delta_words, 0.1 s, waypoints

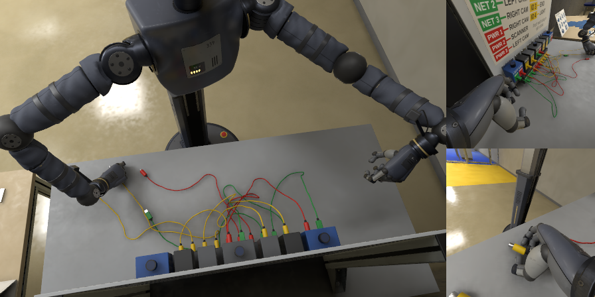R -442 1111 387, -30 91 30, 71 0 70, 13, tips 18 27 106, 17 67 108, 6 44 74, -10 40 66, -21 39 59. L 443 811 301, -41 88 23, 49 0 87, 16, tips 17 -25 106, 17 -69 107, 7 -44 74, -10 -40 66, -22 -40 59. Base. Camera 1108, 1 91 41, 100 -1 0

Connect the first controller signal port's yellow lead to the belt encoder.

R right 0 tipaway 1 cw 1 close 8t500505500i501495500m500500500r499500500l500500500 L down 1 away 1 open 1t500500500i500500500m500500500r500500500l500500499
